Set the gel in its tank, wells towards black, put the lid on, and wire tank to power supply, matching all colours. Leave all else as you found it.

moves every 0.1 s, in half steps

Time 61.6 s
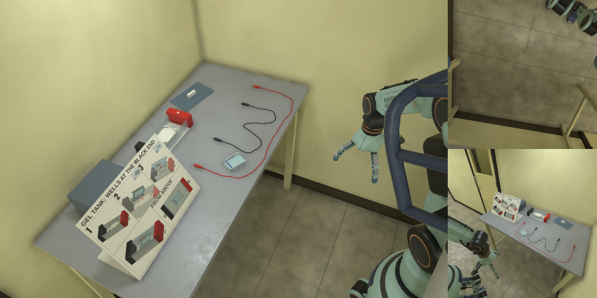C548 R598729435500600501429500430142t500418647i571541647m429541647e606613367

hold
E510507
E535522
E563540
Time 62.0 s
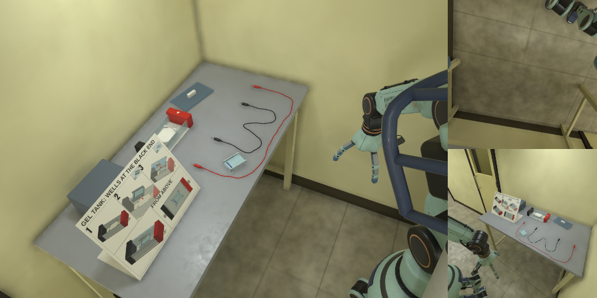C548 R598729435500600501429500430142t500418647i571541647m429541647e606613367

E580551
E576548
E551533
hold
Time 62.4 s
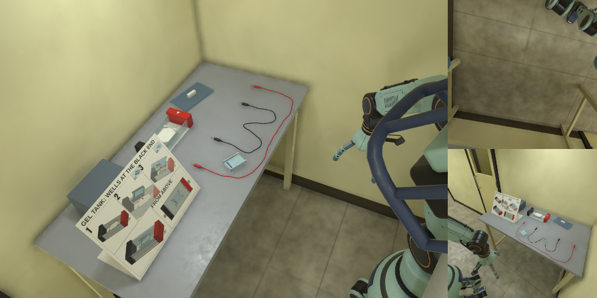C548 R598729435500600501429500430142t500418647i571541647m429541647e606613367

hold
hold
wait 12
R500498500
R499488501e500488500
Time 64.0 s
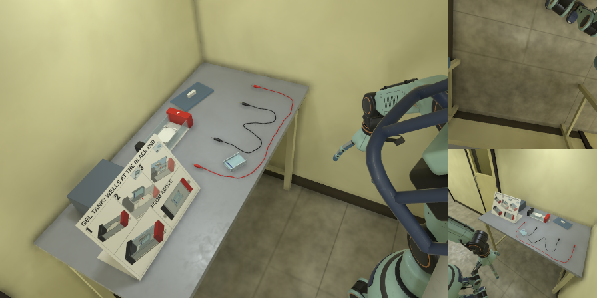C548 R598729435500600501429500430142t500418647i571541647m429541647e606613367

R497470503e500468503
R496458504501500501500e501452504
R497462503e503450508
R501476499e501462510
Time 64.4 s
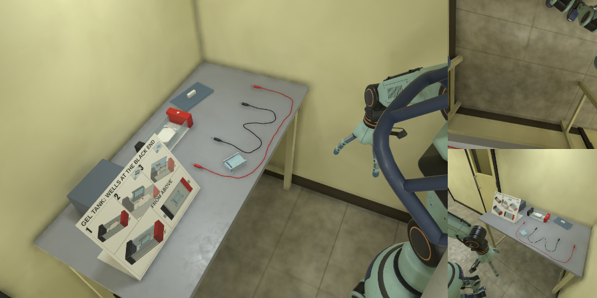C548 R597721436499600502429500430142t500418647i571541647m429541647e607605367

R504492496499500499500
hold
R504500496
hold
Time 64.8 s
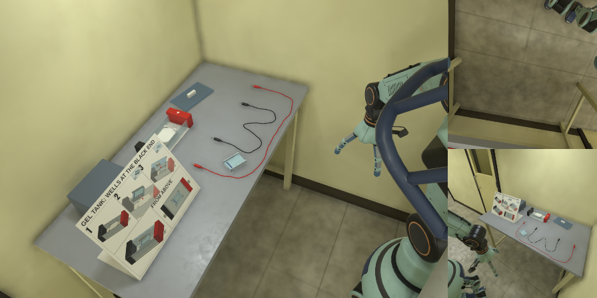C548 R598720435499600501429500430142t500418647i571541647m429541647e607603368

R499498501
hold
B503498501
B507495502
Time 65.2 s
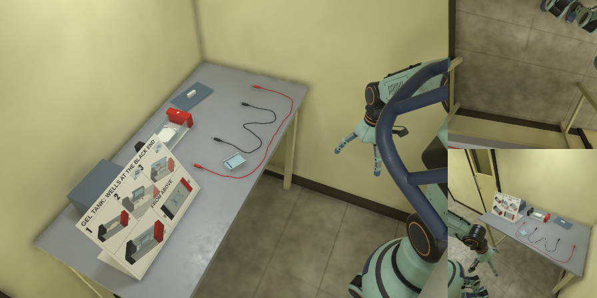C548 R598720435499600501429500430142t500418647i571541647m429541647e607603368

B511491504
B517487506
B522484508
B526481509
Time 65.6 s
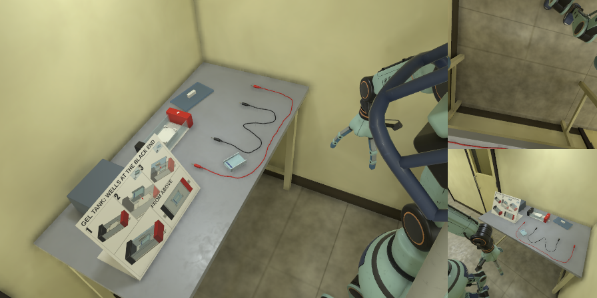C548 R595720444499600501430500428142t500418647i571541647m429541647e605603377

B531478511
B535474513
B538472514
B542469515
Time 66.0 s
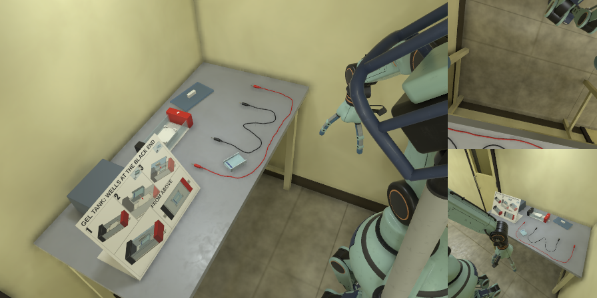C548 R589720461499600501433500426142t500418647i571541647m429541647e601603395

B544468515
B546466516
B549464517
B549464518
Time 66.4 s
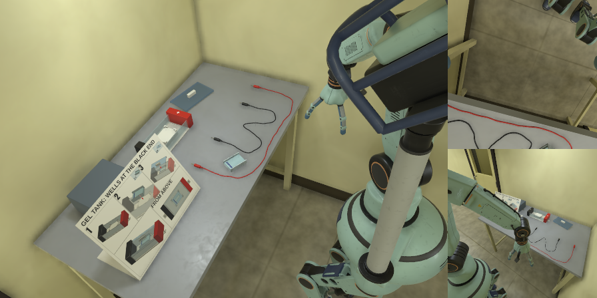C548 R579720485499600501437500423142t500418647i571541647m429541647e595603419

B551463518
B551463518
B551463518
B550463518
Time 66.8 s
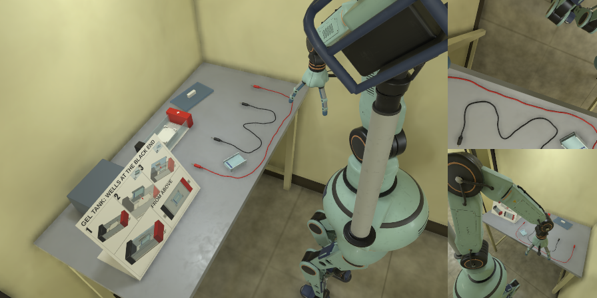C548 R567720510499600501441500419142t500418647i571541647m429541647e587603445

B549464518
B546466517
B544468516
B542470514
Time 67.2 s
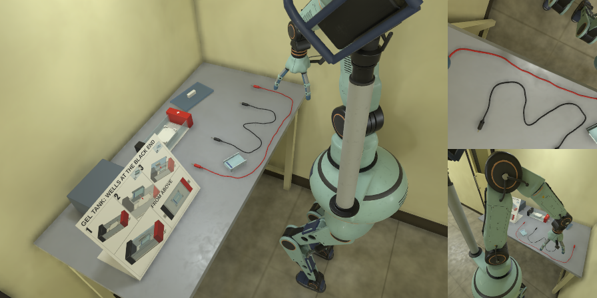C548 R556720531499600501445500417142t500418647i571541647m429541647e578603469

B538472513
B535474513
B531477511
B526481509
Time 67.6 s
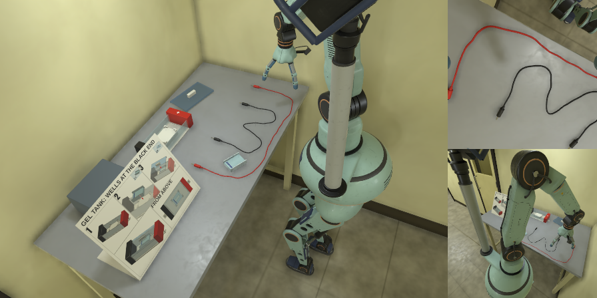C548 R545720550499600501449500414142t500418647i571541647m429541647e570603487

B521484508
B516488506
B512491504
B507495502
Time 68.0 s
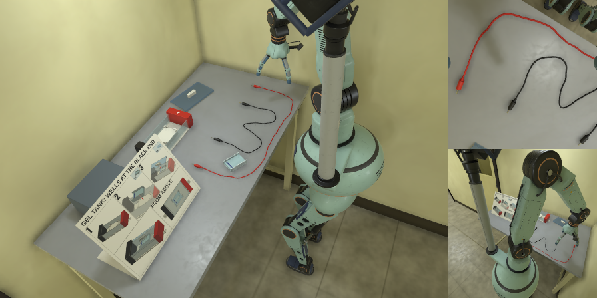C548 R539720558499600501450500413142t500418647i571541647m429541647e566603496

hold
hold
hold
hold
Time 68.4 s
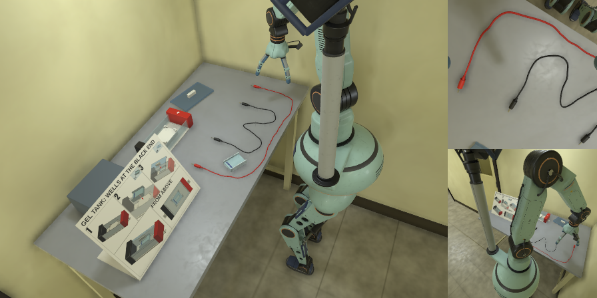C548 R539720558499600501450500413142t500418647i571541647m429541647e566603496

hold
hold
hold
R492504486500508500500t500503500i497498500m503498500
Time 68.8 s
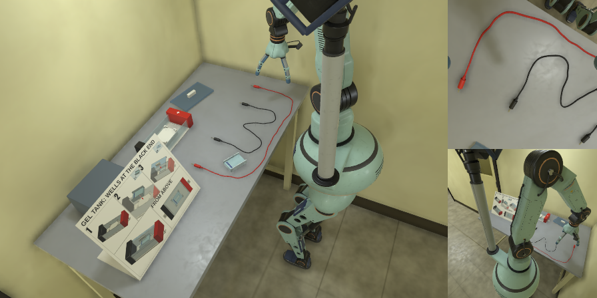C548 R539720559499600501450500413142t500418647i571541647m429541647e566603496

R481508471500518500500t500512500i490494500m510494500
R473512460500528500500i490494500m510494500
R468516452500534500500t500510499i491495499m509495499
R460520442500538500500t500506500i491495500m509495500
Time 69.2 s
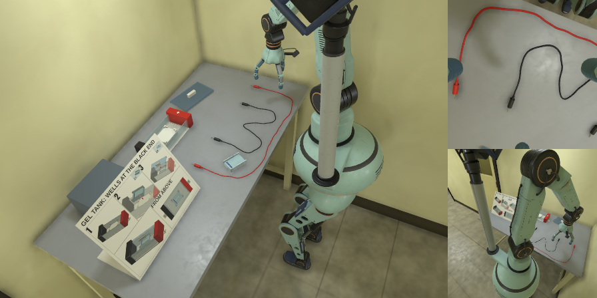C548 R534723550499600501434501424121t500431647i559534647m441534647e565602493

R453522434500544500500t500505500i496498500m504498500
R452522433498546501500t500505500i496498500m504498500
R453522434499546503500t500497500i496498500m504498500
R454524436499546503500t500501501i490494500m510494500
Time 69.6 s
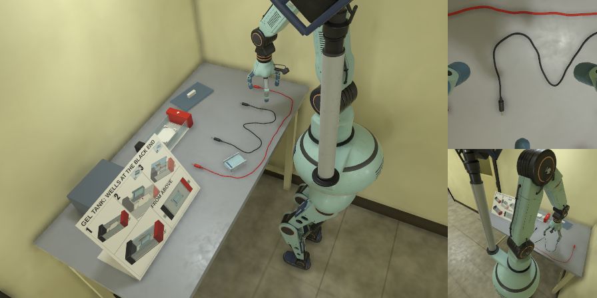C548 R523728536500600502413501451109t500436647i553531647m447531647e564602491

R456524435498544501500t500501500i500499500m500499500
R456522435498542501500t500506500i497498500m503498500
R456522435498544501500t500503500i504503500m496503500
R457524432498544501500t500501500
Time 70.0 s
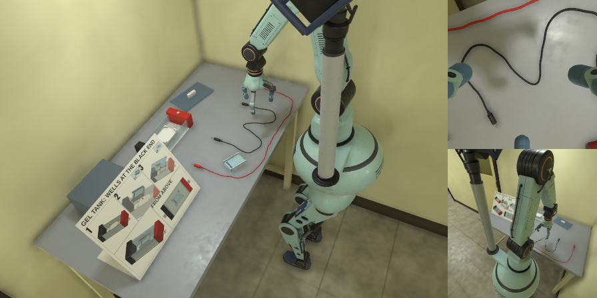C548 R514733522500600501402500483101t500439647i550529647m450529647e559603491

R456526431498544501500
R459526431498544501500
R460526433499546503500
R461526432498546501500
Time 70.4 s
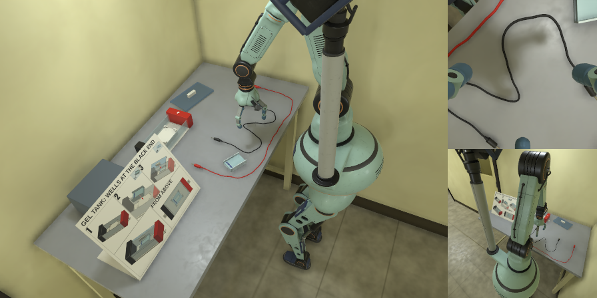C548 R504738507500600501401500517106t500439647i552531647m447531647e552605490

R460526430498546501500
R461526432498546501500
R462528434498548501500
R465528435498548501500
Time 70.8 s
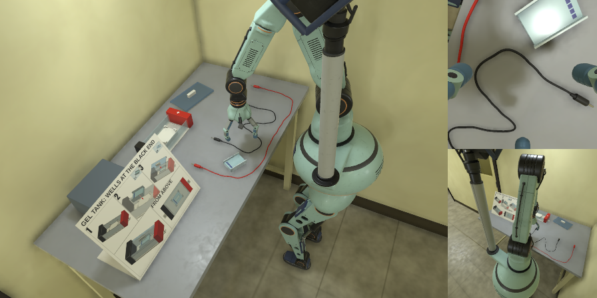C548 R496744491501600501414500550106t500439647i553531647m447531647e541608487

R465528439498546501500
R470526448498544501500
R475524457499540503500
R483520466501530502500
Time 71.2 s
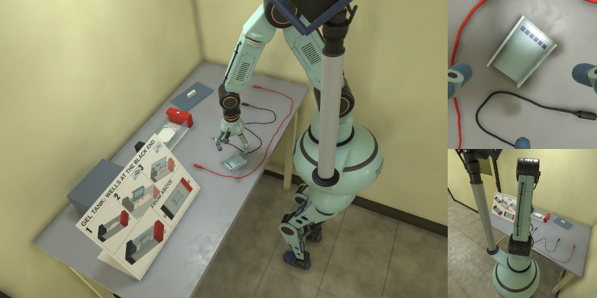C548 R490750480500600501435500576106t500439647i553531647m447531647e533612482

R488514475500522500500
R492508486498512501500
R498502497498504501500
hold
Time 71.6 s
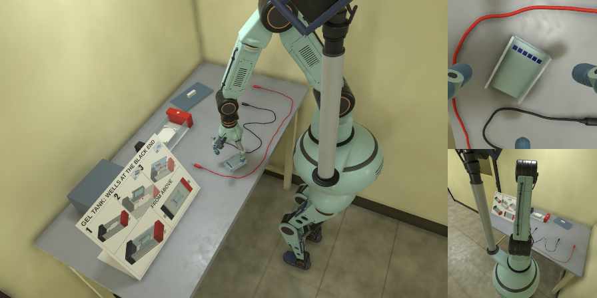C548 R488752476500600500443500582106t500439647i553531647m447531647e530614481

hold
R497518499t500506500i497498500m503498500
R495536499
R495546499i497498500m504498500
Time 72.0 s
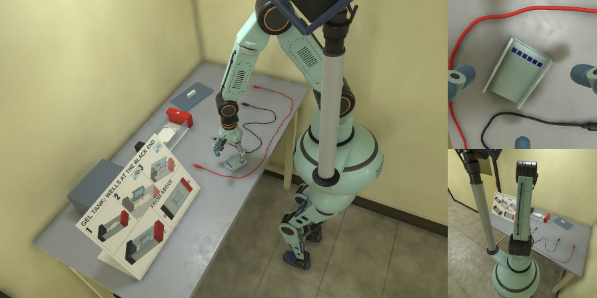C548 R487756476500600500443500582100t500443647i551530647m449530647e526616481

R497548499t500498500i499499500m501499500
R497540499t500502500i494497500m505497500
R497528499t500498500i499499500m501499500
R500514500t500503500i495497500m506496500
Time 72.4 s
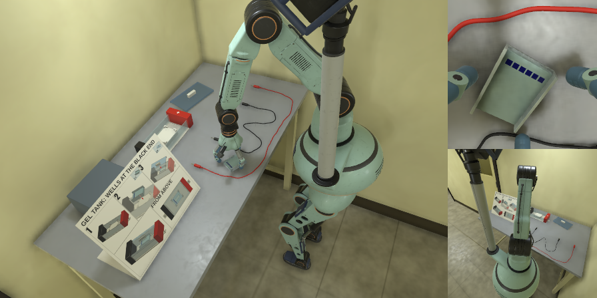C548 R487764476500600500443500582094t500444647i547527647m453527647e519622480

Rt500501500i501500500m499500500
Rt500503500i496498500m504498500
Rt500500499i502501500m498501500
Rt500504500i495497500m505497500
Rt500511498i490494496m509495496
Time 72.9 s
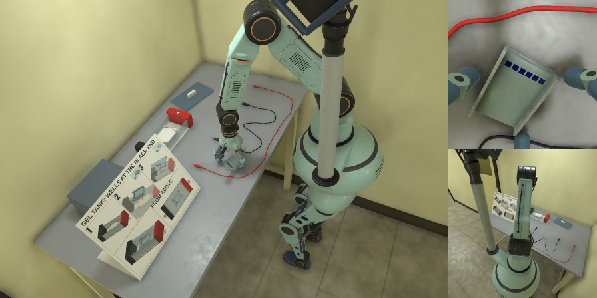C548 R487765476500600500443500582089t500446647i545526647m455526647e519622480

Rt500511498
Rt500502500i498499500m503499500
Rt500505500i495496501m506496501
Rt500509499i490493500m510492500
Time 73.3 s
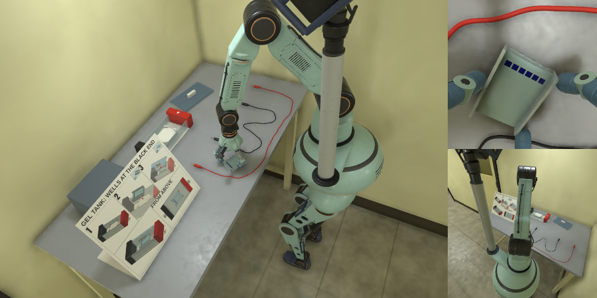C548 R487765476500600500443500582073t500453646i537522645m463522645e519622480

Rt500510499i489493499m511493499
Rt500513499i490493497m510493497
Ri493493497m507494497
Rt500512499i495493497m505493497
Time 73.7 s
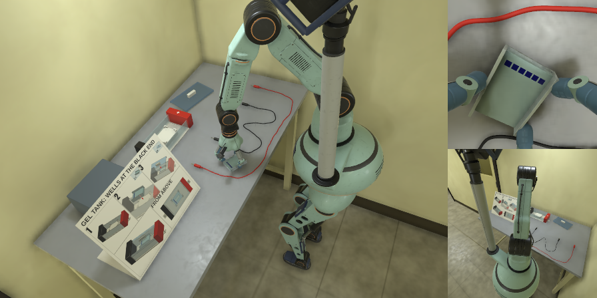C548 R487765476500600500443500582064t500454647i531521645m469521645e519622480

Ri497492498m503492497
R498498501
R491482505t500512498i494494498m506494498
R480462509500496500500
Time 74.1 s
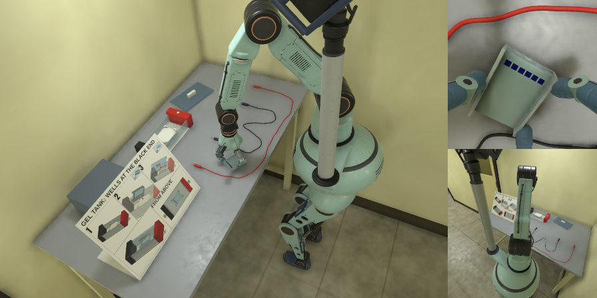C548 R486763476500600500443500582064t500454647i531520644m469520644e520621481

R463452519500492500500
R442452528500490500500
R421456538500488500500
R404464546500486500500
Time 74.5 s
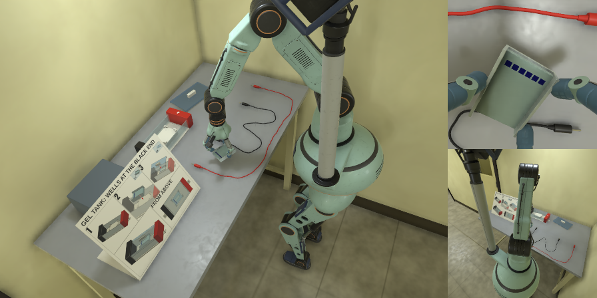C548 R474753482500600500437500578064t500454647i530521644m470521644e523619484

R394470551500486500500
R393476554500486500500
R393482554500484500500
R393488554501484502500
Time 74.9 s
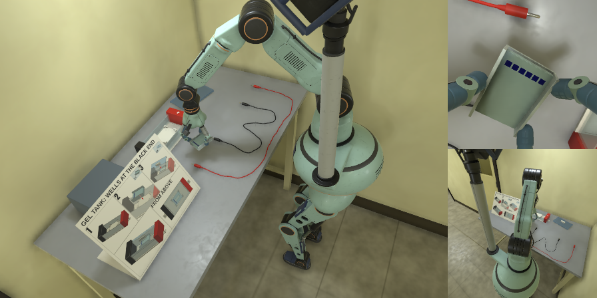C548 R450747494501600499428501570064t500454647i530521644m470521643e514627489

R394492556501484502500
R393494559501482502500
R395500558501480502500
R402508554501480502500
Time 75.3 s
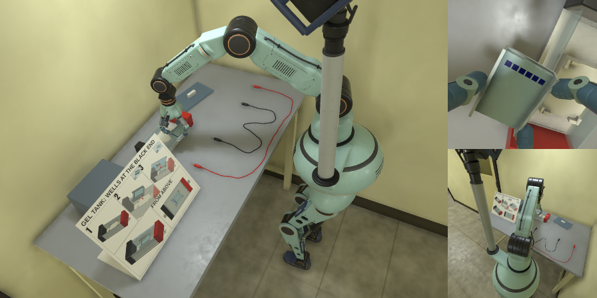C548 R427745506501600500419501559063t500454647i530521644m470521643e502643494

R417516545501482502500
R433518536499486503500
R452518525499488503500
R469518518502490503500
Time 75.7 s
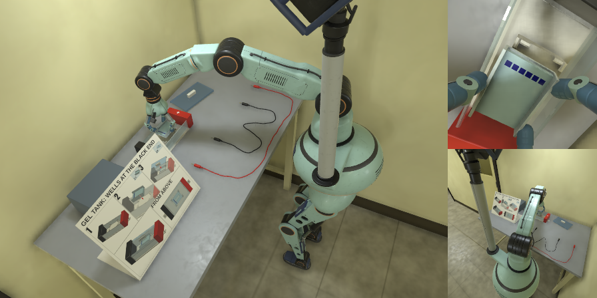C548 R412749515501600499413501549063t500454647i530521644m470521643e493662498

R484510509
hold
hold
hold
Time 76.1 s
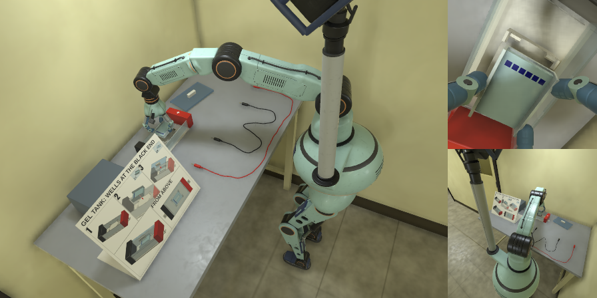C548 R410750516500600500412500547063t500454647i530521644m470521643e492665499

R495504496497500495500
R492508491497500490500
R495516491
R498518497499500498500
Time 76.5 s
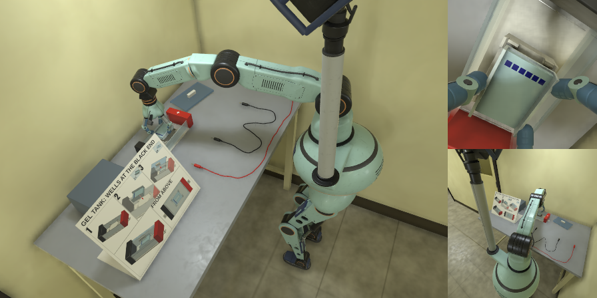C548 R409752514504600499412504547063t500454647i530521644m470521643e490672498

R502516499
R501514502
R500510500
R500510500
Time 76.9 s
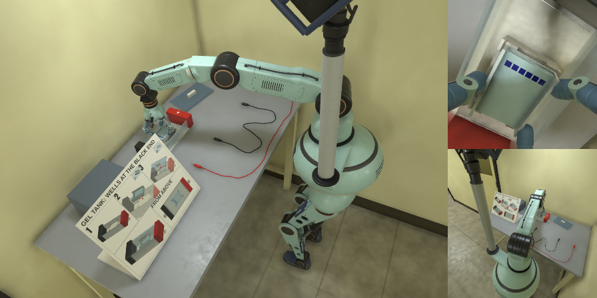C548 R409755515504600498412504547063t500454647i530521644m470521644e490674499

R500510500
R500512500
hold
hold
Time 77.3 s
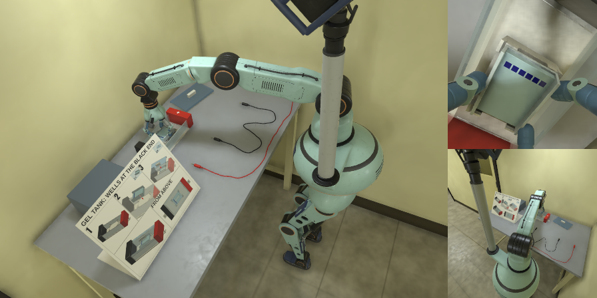C548 R409756515504600498412505547062t500455647i528521643m471521644e489675499

R500498500511500496500i498493500m504492498
R501492502520500491500
R500494500517500493500
R500502500
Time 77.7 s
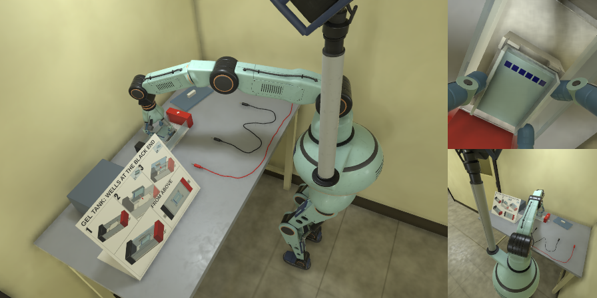C548 R410755515508599507412504548062t500455647i528521644m471521643e488677496

R501508502
R500510500
R500510500
R500510500
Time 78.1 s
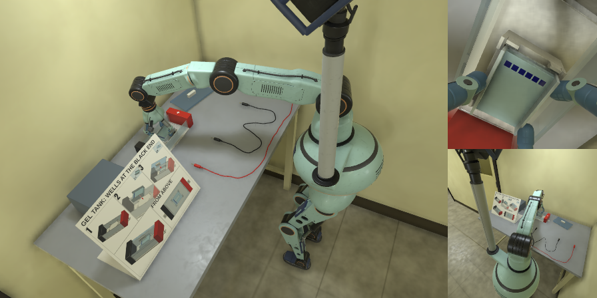C548 R410757515508599508412504548061t500454647i528521644m471521643e488678496

R500512500
R502514499i500493499m504492498
R502514499i498494499m505494498
hold
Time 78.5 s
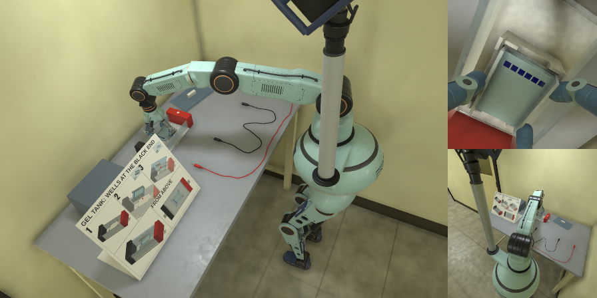C548 R409757515507599507412503548061t500454647i527520642m471520643e488677496

hold
R502510499t500509499i499496501m503496499
R502508499t500503500i500499500m501498500
R502506499t500499500i501500502m499500502
R502502499t500497500i503501504m497501503
R503486505502502499500t500495500i505502505m496502503
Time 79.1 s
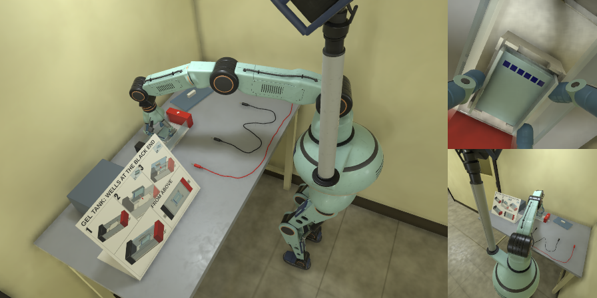C548 R410757515508599508412503548064t500451647i526520643m469521645e488677496

R506468510502504499500t500494500i515506504m489504502
R510452526500508500500t500498500i515505502m490504501
R519448545500510500500t500501500i511503500m492503500
R526454570500516500500
